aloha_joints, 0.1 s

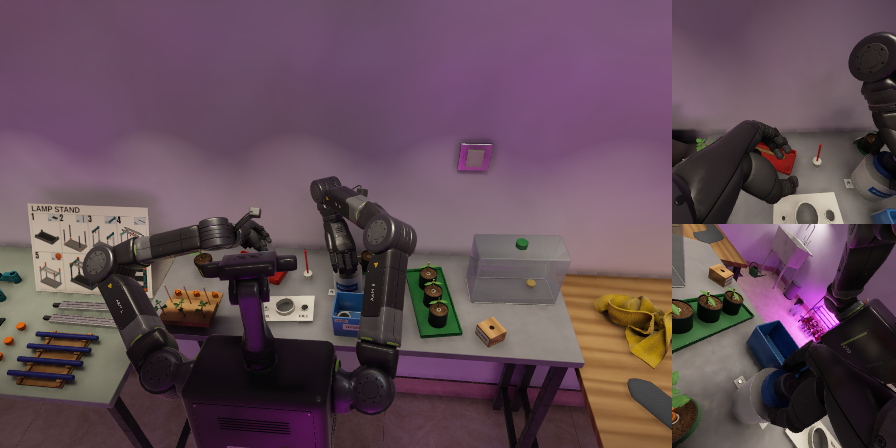R joints 135 8 -131 65 -34 115 16, 485 -132 135, 0 -1 -100, -91 -42 0, 49, tips 14 14 124, 22 80 126, 4 78 126, -12 72 122, -27 74 109. L joints 120 44 -72 125 79 -91 111, 448 86 222, 16 -47 -87, -94 -34 1, 33, tips 15 -23 124, 24 -71 125, 6 -70 125, -10 -40 66, -21 -39 59. Torso joints 184. Base. Camera -471 -245 1089, 76 11 -64, 10 -99 -5
[2.095, 0.776, -1.249, 2.188, 1.372, -1.587, 1.940, 0.34, 0.015, -0.023, 0.124, 0.024, -0.071, 0.125, 0.006, -0.070, 0.125, -0.010, -0.040, 0.066, -0.021, -0.039, 0.059, 2.348, 0.139, -2.281, 1.135, -0.592, 2.011, 0.282, 0.52, 0.014, 0.014, 0.124, 0.022, 0.080, 0.126, 0.004, 0.078, 0.126, -0.012, 0.072, 0.122, -0.027, 0.074, 0.109, 0.184, 0.000, 0.000, 0.000]

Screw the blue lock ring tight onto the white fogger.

[2.098, 0.775, -1.247, 2.187, 1.374, -1.589, 1.940, 0.34, 0.015, -0.023, 0.124, 0.024, -0.071, 0.125, 0.006, -0.070, 0.125, -0.010, -0.040, 0.065, -0.022, -0.039, 0.059, 2.318, 0.242, -2.249, 1.112, -0.424, 1.928, 0.723, 0.36, 0.017, 0.032, 0.122, 0.021, 0.068, 0.124, 0.004, 0.071, 0.124, -0.012, 0.072, 0.122, -0.027, 0.075, 0.109, 0.183, 0.000, 0.000, 0.000]
